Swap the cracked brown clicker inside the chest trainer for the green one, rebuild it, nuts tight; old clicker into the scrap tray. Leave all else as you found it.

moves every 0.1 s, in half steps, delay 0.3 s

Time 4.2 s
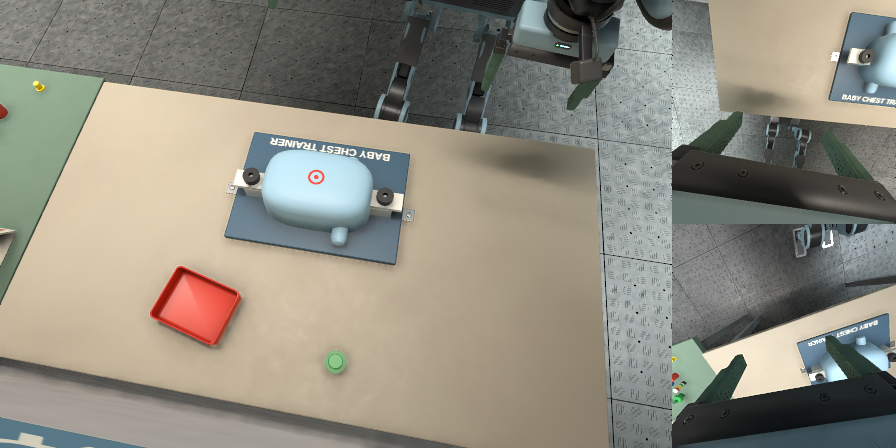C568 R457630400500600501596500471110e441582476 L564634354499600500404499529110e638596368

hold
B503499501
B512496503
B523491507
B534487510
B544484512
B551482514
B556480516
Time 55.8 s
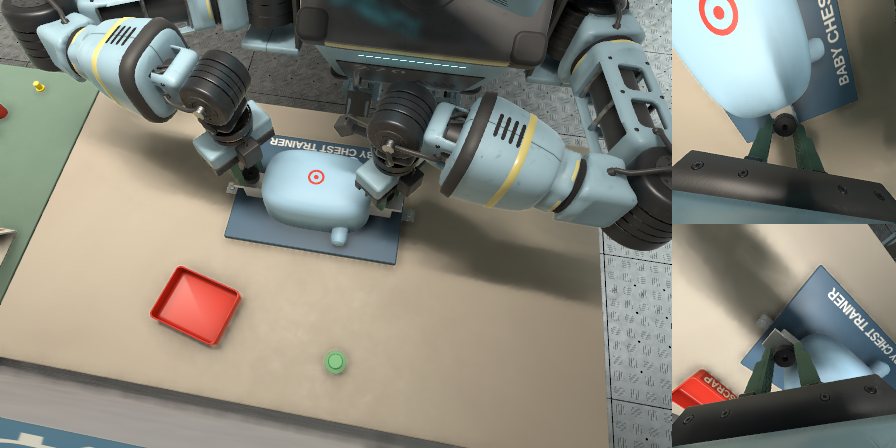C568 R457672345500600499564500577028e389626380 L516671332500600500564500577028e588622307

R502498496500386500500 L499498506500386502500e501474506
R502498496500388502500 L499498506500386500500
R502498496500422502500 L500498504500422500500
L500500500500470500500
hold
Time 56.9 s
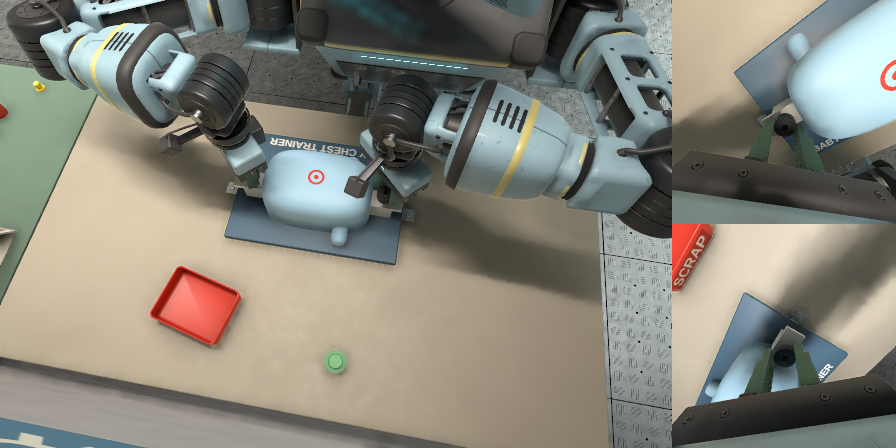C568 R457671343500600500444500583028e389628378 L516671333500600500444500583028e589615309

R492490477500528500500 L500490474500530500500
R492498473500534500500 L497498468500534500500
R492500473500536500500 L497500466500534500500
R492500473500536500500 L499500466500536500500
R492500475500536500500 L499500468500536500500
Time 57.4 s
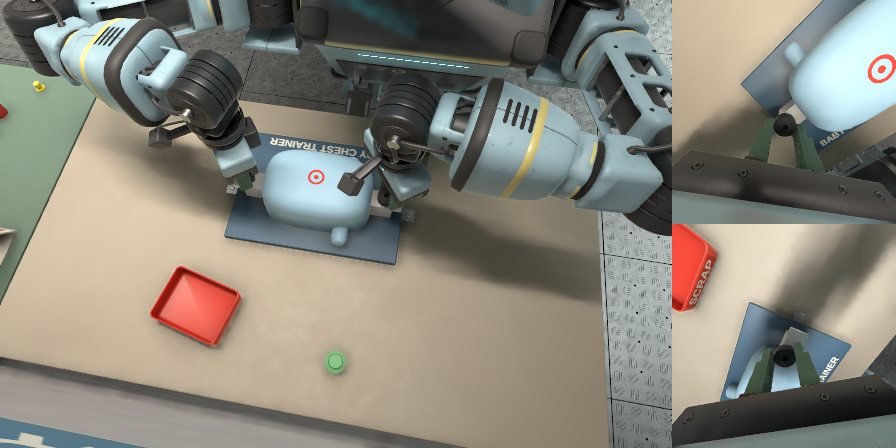C568 R455666338500600500462500593028e390626377 L515666328500600500462500593028e590614309

R492504477500536500500 L497502470500536500500
R492508479498534500500 L498508474500536500500
R492530481498532500500e500504498 L498530480500532500500
R495556484500530500500 L498556482498530500500
R495562490500524500500 L499564490498524500500e500528496
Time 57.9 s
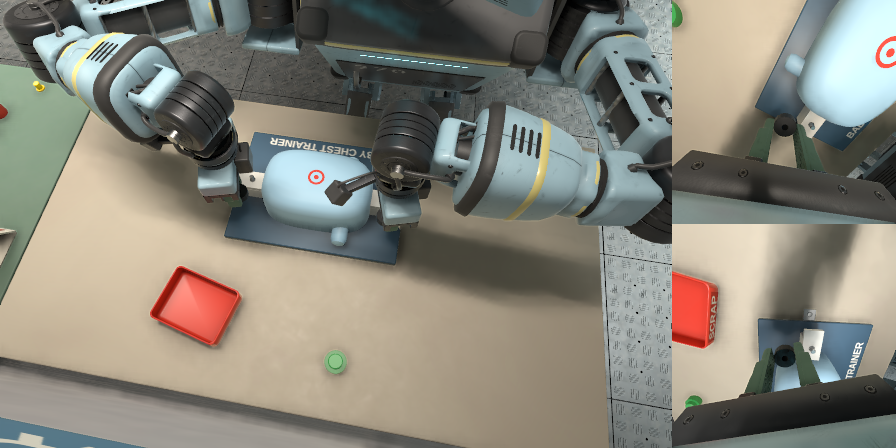C568 R453667331500600500496500600028e391626375 L515667319500600500496500600028e591618308

R498556496500518498500 L500556496500516500500
R500538500498510498500 L500538500500510500500
R500524502498504500500 L500522500500506500500
R500510502500502500500 L500510502
R500502500 L500504500
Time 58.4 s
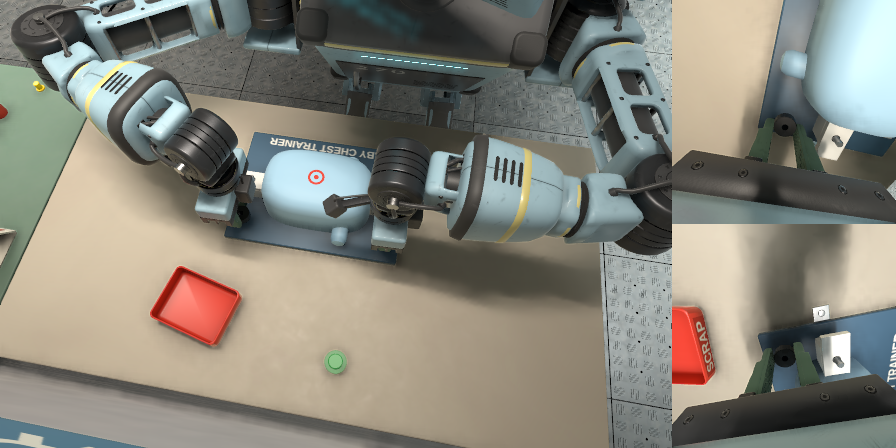C568 R452681329500600500516500599028e391631376 L515681317500600500516500599028e591626307

L500502500
hold
R500502500500500500518 L500502500500500500518
L500500500
R500500500
hold
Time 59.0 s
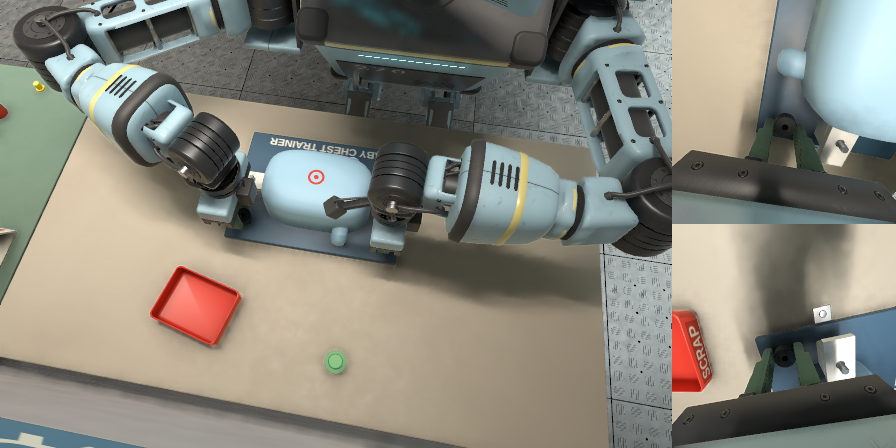C568 R452682329500600499517501598028e390632376 L515683317500600500517500599032e591627307

R502496500 L500496500
R500476500 L500476500
R500452502 L502452502
R498444526 L510444523
R497448556 L522448550
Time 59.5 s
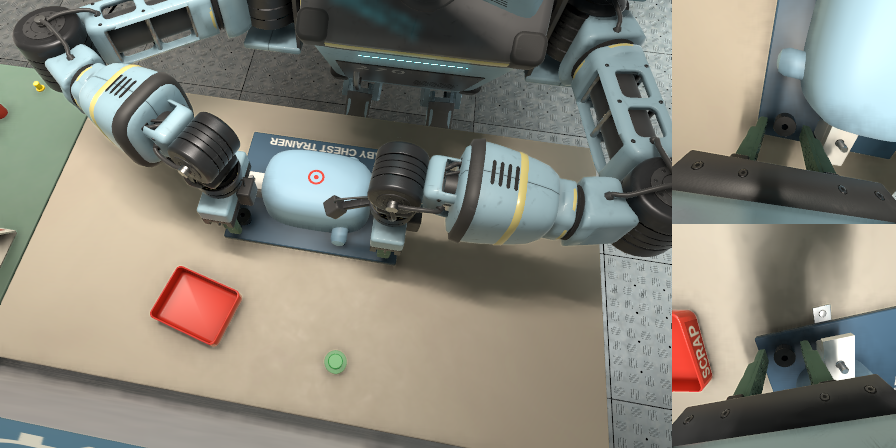C568 R452681329500600499517500598046e390631376 L515680317500600500517500599046e591626307

R496476569e484488542 L528476564
R498508566e484498546 L527508562
R498528544 L518528541
R497532516 L507532515
R500522502 L500522502
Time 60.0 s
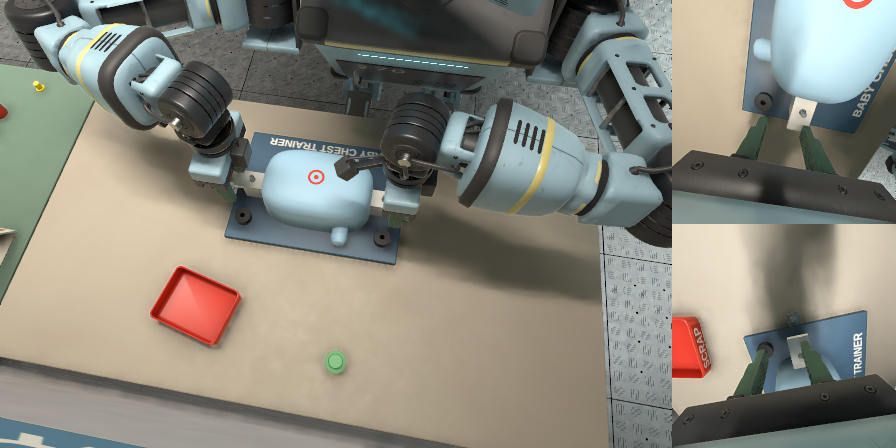C568 R451672343500600499517501598046e387628385 L520672329500600499517501599046e594620307

hold
hold
hold
R500500498500500500481 L500500498500500500481
hold
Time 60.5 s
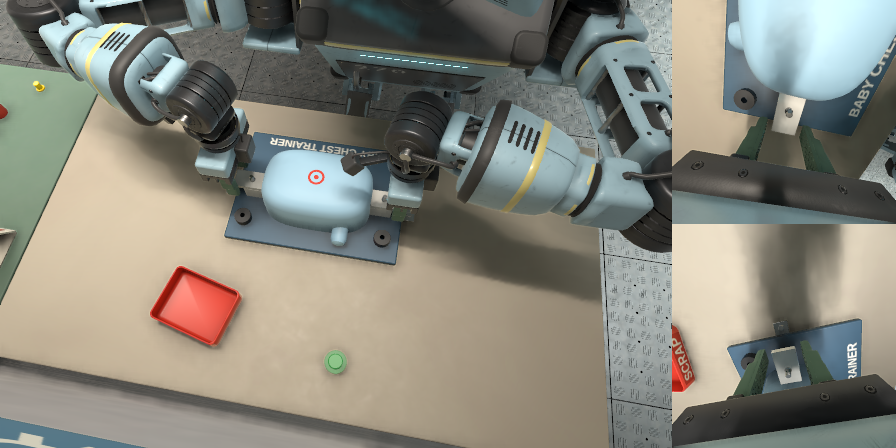C568 R451676345500600499517501598046e387629387 L521676331500600500517500599046e594623307

hold
hold
R500498500 L500498500
R500478500 L500478500
R500452500e502492496 L502452500e503468506
R511436489e512472475 L513436489e519462508
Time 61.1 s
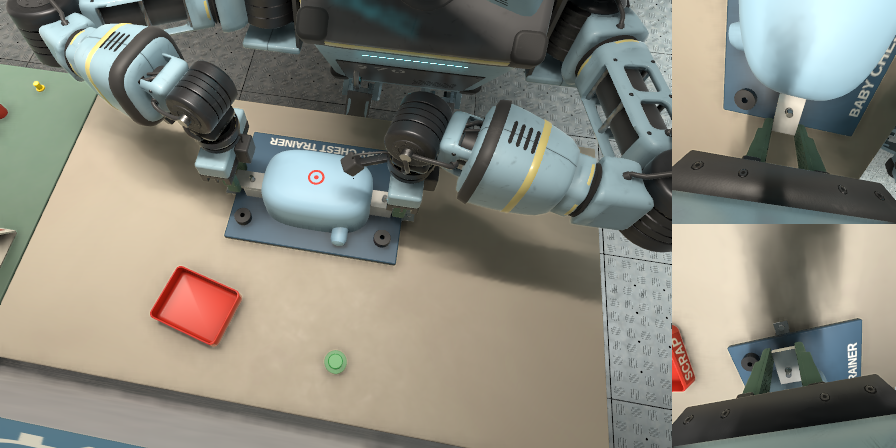C568 R451676345500600499517500598031e387629386 L521676331500600500517500599031e594623307

R528432471e522458452 L528434471e535468509
R546454448 L548456448e559488509
R562482428 L562482428e577506509
R569498422 L569498422e577518511
R573500419500500500500 L571500421e576516515
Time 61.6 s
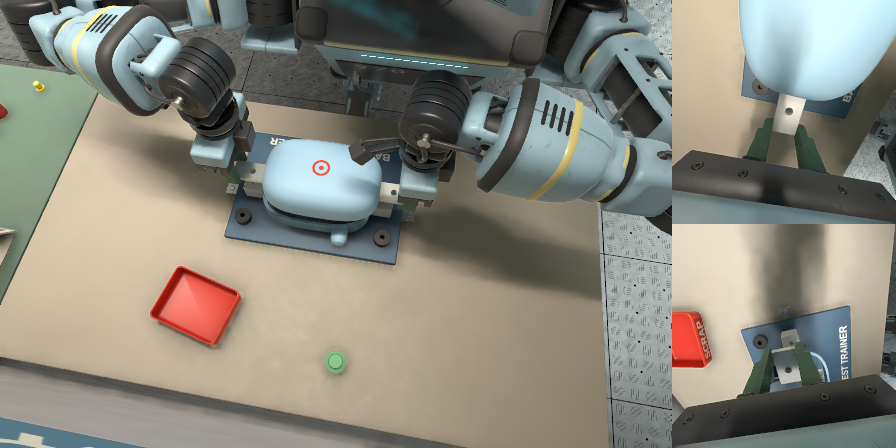C568 R457662338500600499517501598031e391622376 L527662325500600500517500599031e602616309

R571500421 L571500421e568512518
R571502421 L571500421
R571502420 L569500422500500500500
R571502420 L569500420
R571500420 L569500422
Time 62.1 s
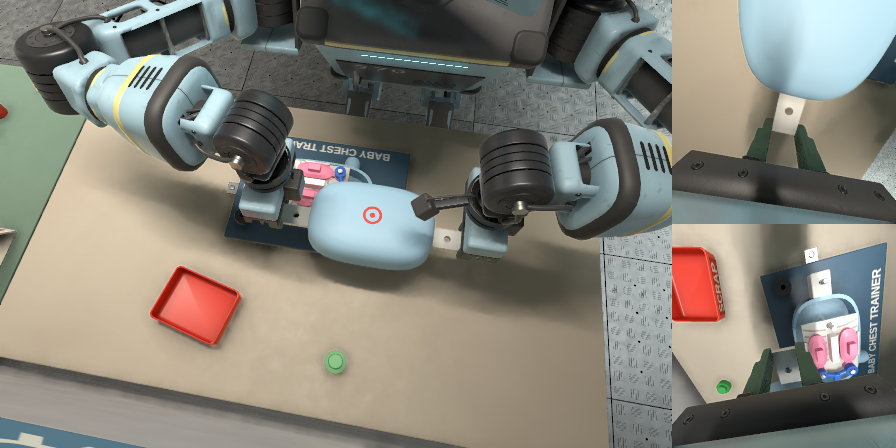C568 R474661319500600500518500598031e405619356 L545661305500600500517500599031e618620312

R569502422 L567502422
R560526433e571506460 L558524433e525512512
R546558448e552520471 L544554450e519522508
R525580468 L523576470e514534505
R509590487 L505588490e510536503
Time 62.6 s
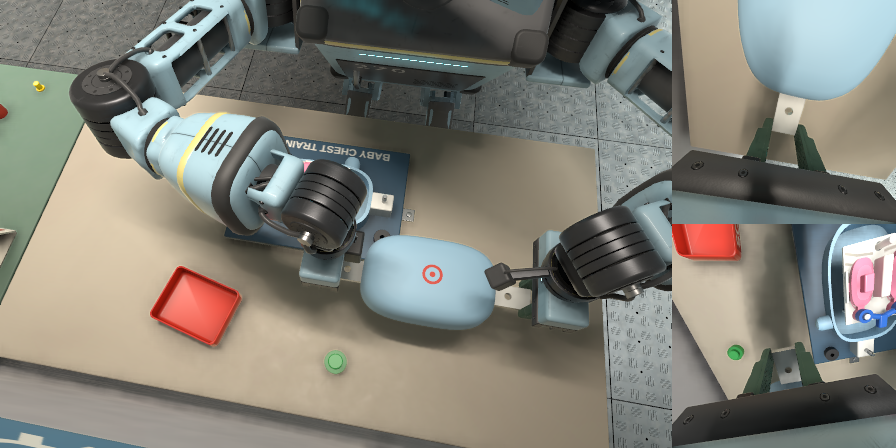C568 R495664296500600501518499598031e431619336 L566664282500600500518500598031e632624318

R500582498 L496580500
R500560500 L496558502
R500538500 L498538502
R500522500 L498524500
R500510500 L496510500
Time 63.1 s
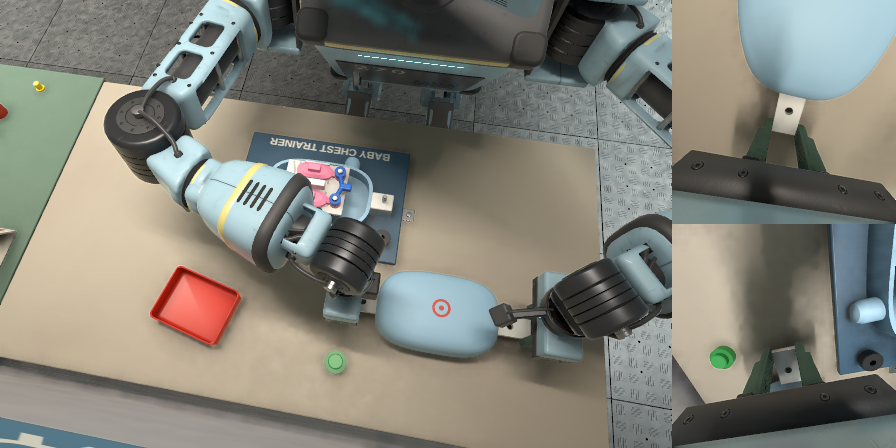C568 R499684292500600500517500599031e434629334 L569684278500600500517500599031e635633319

hold
hold
R500500500500500500513 L498500502502500500540
R500498500 L498500502502500500540
R500498500 L498498500502500500540
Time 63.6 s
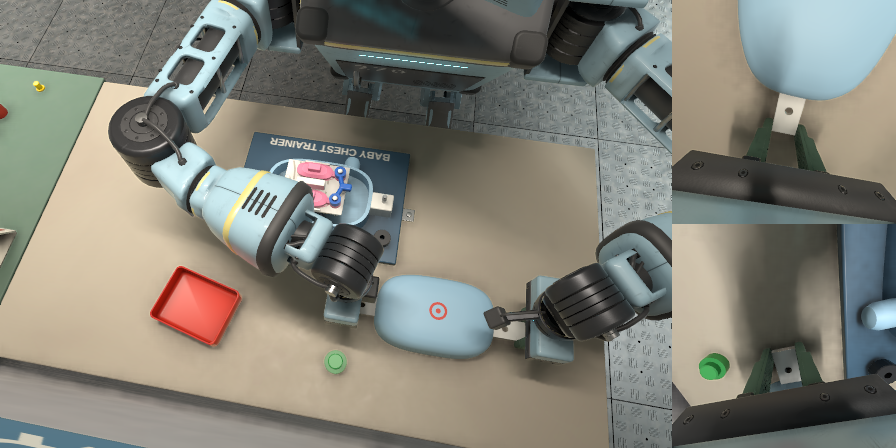C568 R499687292500600500517500598031e434631334 L569687278500600499517501598031e635635319

R500496500 L500494500500500502540
R500482500 L500476500500500502533
R500464500 L500452500
R500442502 L500426500
R498424502 L496410504e490454497
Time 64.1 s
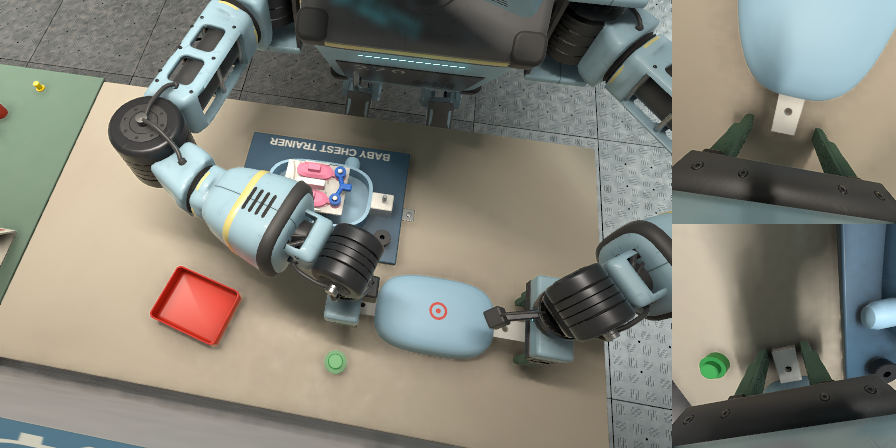C568 R499686292500600500517500598044e434630334 L569685279499600500517500598095e635634319

R491418507 L479412516
R481426516 L458430530
R460450530e464470523 L438462544
R441472541 L424484553500500498500e454484480
R434488548 L421498559e448486478
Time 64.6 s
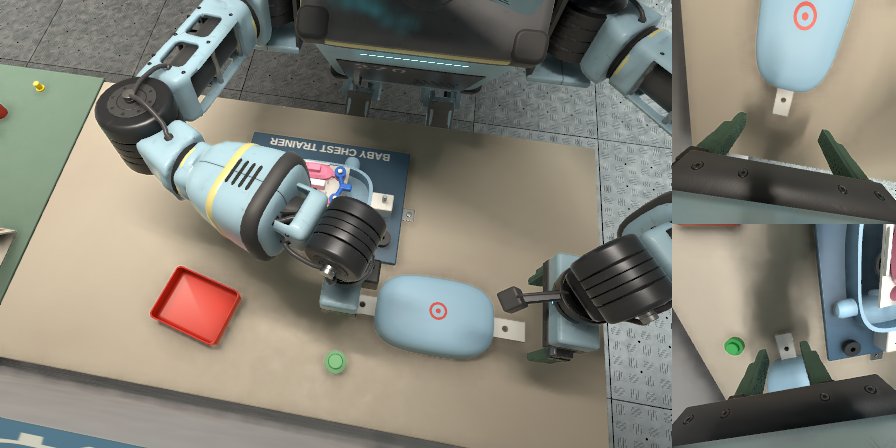C568 R497667294500600499517500598044e432621335 L564664282499600500517500598100e631624317

R432496550 L417500559e444488479
R432502550 L419504557e438490479
R432500550 L419502557
R434500550 L419500557
R434500550 L419500557
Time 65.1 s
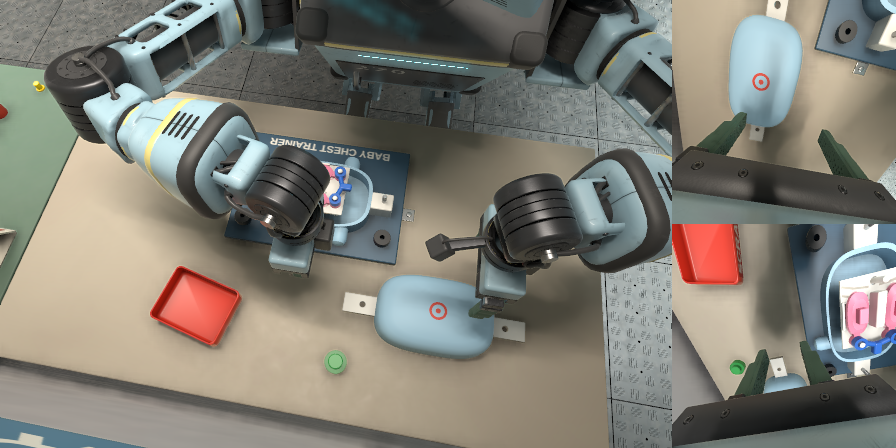C568 R479663306500600499517501598044e414619347 L542662297500600500517500598100e616620311

R432500550 L419502559
R432502550 L421502559e419486495
R432502550 L419500557e418486499
R432500550 L419500557e414490503
R432500550 L419502557e416492507
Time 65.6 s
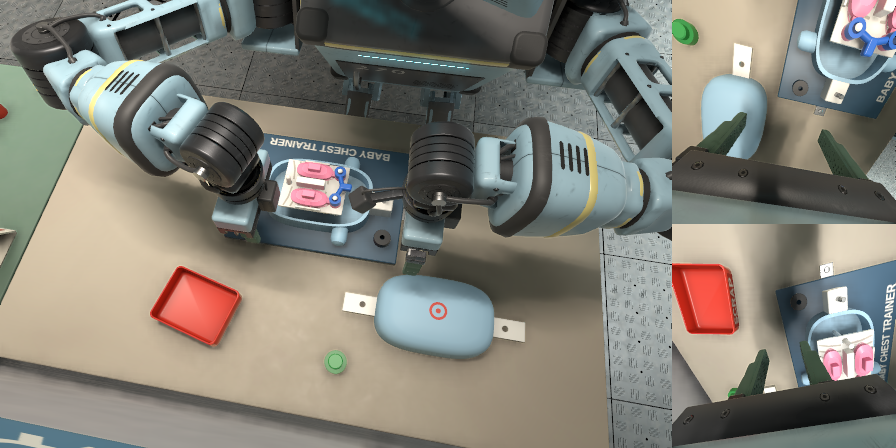C568 R460663320500600499517501598044e398622364 L519662314500600500517500598100e595618308

R432500550 L419502557e413492514
R432500548 L419502559e411492520
R434500548 L423502557e418494523
R447498539 L434498546
R462500527 L451500534
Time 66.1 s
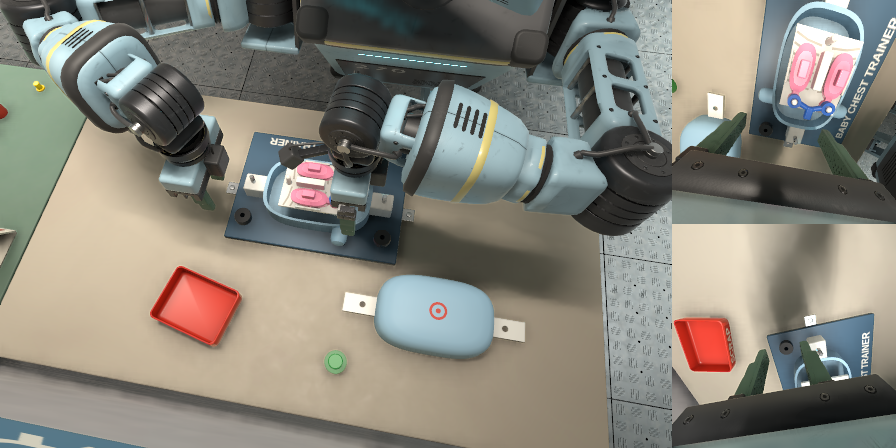C568 R442663334500600499517501598044e387626386 L497663330501600500517500598100e571615311

R481500514 L473500518
hold
hold
R500500500
hold
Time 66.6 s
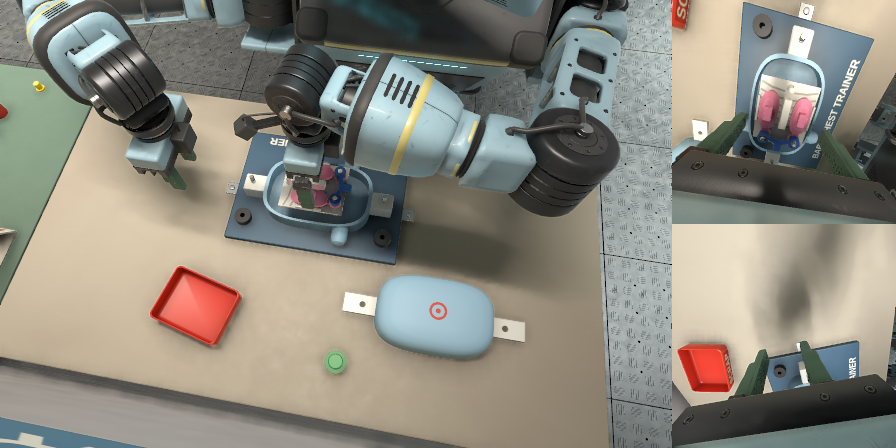C568 R433663340500600499517501599044e384628397 L485663338500600500517500598100e559615315

hold
hold
L500526500500500500510
L500552502
L500556502
L500548500
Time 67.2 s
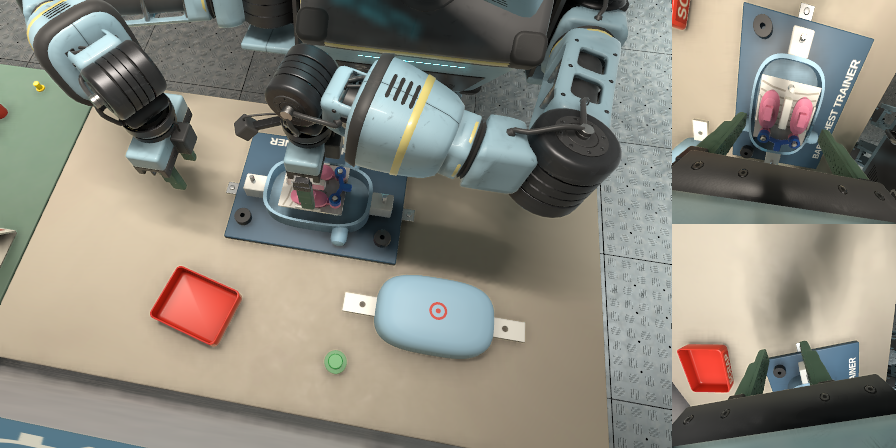C568 R433663340500600499517500598044e384628397 L486663337500600500517500598100e559616315

L500528500
hold
hold
hold
hold
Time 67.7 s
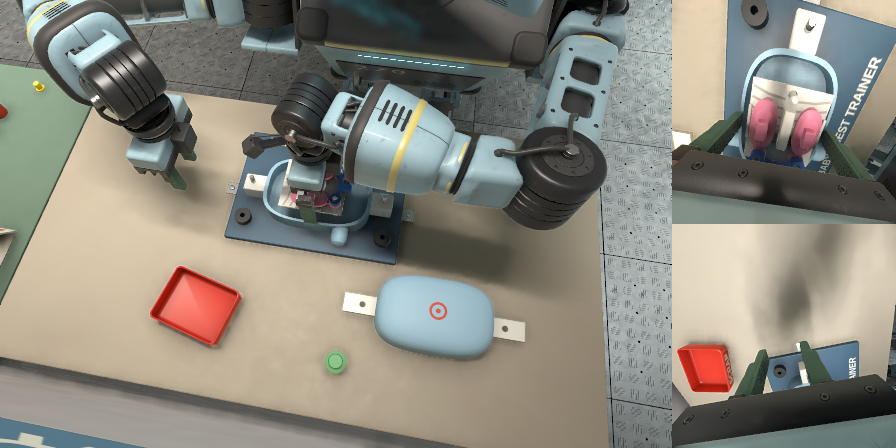C568 R433663340500600500517500598044e384628397 L486675338500600500518500598110e559622314

hold
hold
R500500500500500500523 L500500500500498500478
Le500494500
hold
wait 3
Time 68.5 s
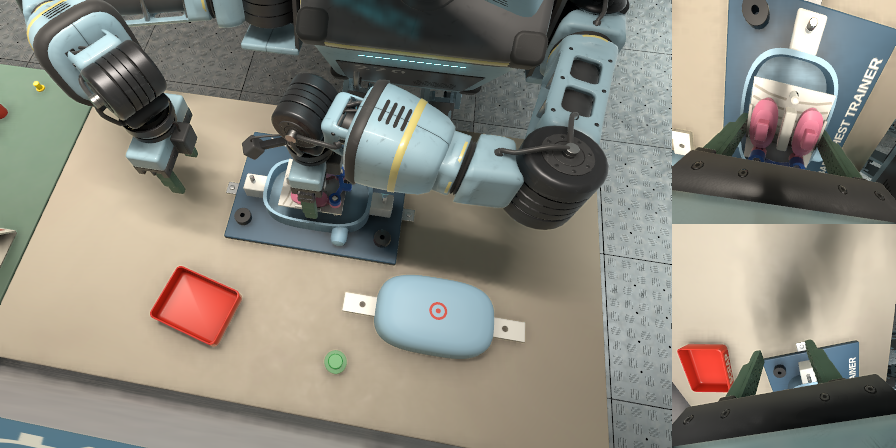C568 R433663340500600499517501598067e384628397 L486675338500600500517500599090e559621314

L498490500
L498472500
L506454499
L516438499
R514500499 L536446493
R538500497 L561472489e557480485
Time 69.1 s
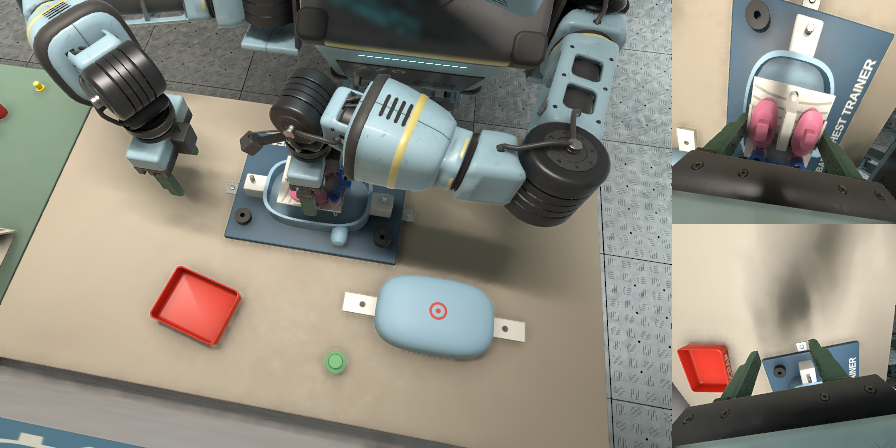C568 R433663340500600500517500598067e384628397 L486669338500600500517500599090e559618314

R566502496 L579492485
R586500497e520478432 L583500485
R598500495e529474417 L583500485
R600502495e537474412 L581500485
R602504497 L581500485
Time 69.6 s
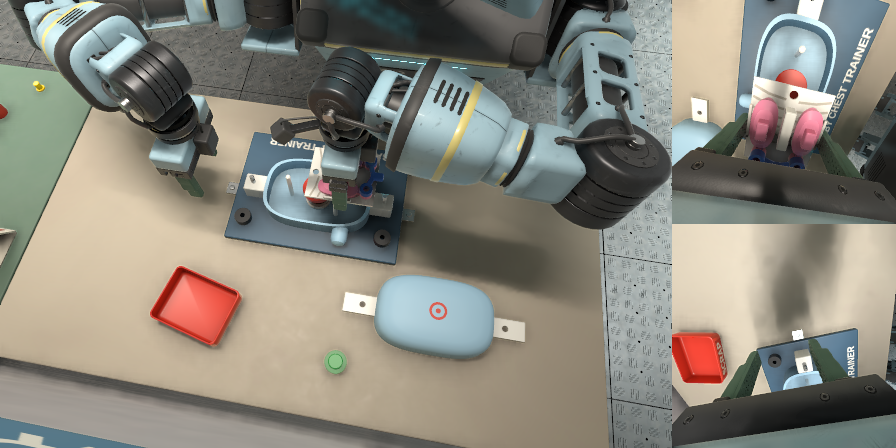C568 R446663340500600500517500599067e387625387 L503662335500600500517500599090e575614310

R602500497 L583498485
R602500495 L583498485
R602502495 L581500487
R584512497e562484432 L571500488e575502512
R554526497 L555500491
